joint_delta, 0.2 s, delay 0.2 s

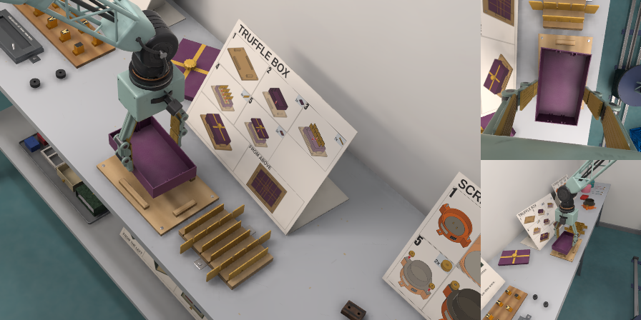R joints 10 49 87 0 44 -95, 900 -145 92, 1 0 -100, -100 8 -1, 115. Torso joints 167. Camera 188 -1094 1491, 47 44 -77, 75 -66 8

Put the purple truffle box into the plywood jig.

R516515500493490448497
